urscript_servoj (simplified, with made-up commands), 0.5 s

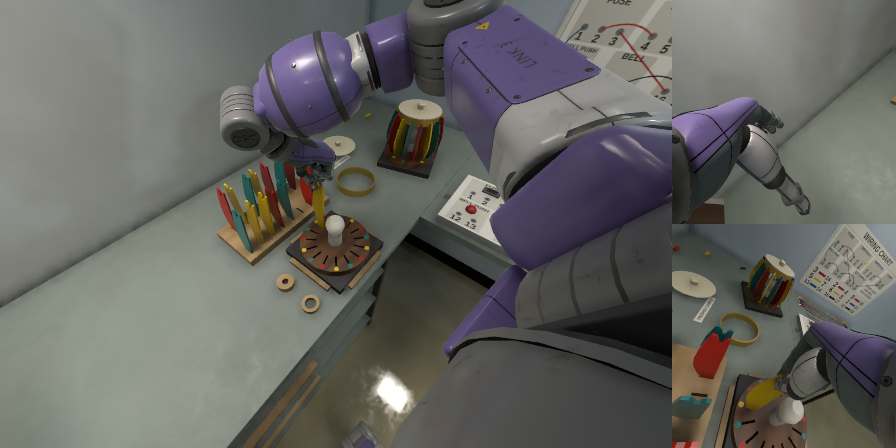R joints 120 41 -119 97 77 -105 153, 476 -306 179, -1 -7 -100, -17 -98 7, 0, tips 15 40 124, 16 53 125, 7 45 62, -10 44 55. L joints 101 65 -46 119 76 -100 45, 448 271 412, 0 0 -100, -100 0 0, 96, tips 15 12 123, 21 -106 124, 4 -106 125, -13 -107 122. Torso joints 487. Base. Head -41 49. Camera 115 -50 555, 49 -42 -76, -65 -76 0
right: servoj([2.0872, 0.7218, -2.0732, 1.6868, 1.3480, -1.8259, 2.6747])
right: rq_move(255)
right: set_thumb([0.015, 0.040, 0.124])
right: set_index([0.016, 0.053, 0.125])
right: set_middle([0.007, 0.045, 0.062])
right: set_ring([-0.010, 0.044, 0.055])
left: servoj([1.7659, 1.1413, -0.7973, 2.0709, 1.3302, -1.7487, 0.7872])
left: rq_move(0)
left: set_thumb([0.015, 0.012, 0.123])
left: set_index([0.021, -0.106, 0.124])
left: set_middle([0.004, -0.106, 0.125])
left: set_ring([-0.013, -0.107, 0.122])
set_torso([0.487])
set_base([0.000, 0.000, 0.0000])
set_head([-0.7105, 0.8628])

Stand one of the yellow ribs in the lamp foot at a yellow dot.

right: servoj([2.0614, 0.7027, -2.0782, 1.6686, 1.3384, -1.8192, 2.6847])
right: set_thumb([0.020, 0.061, 0.115])
right: set_index([0.021, 0.032, 0.115])
left: servoj([1.7675, 1.1396, -0.7973, 2.0700, 1.3298, -1.7501, 0.7874])
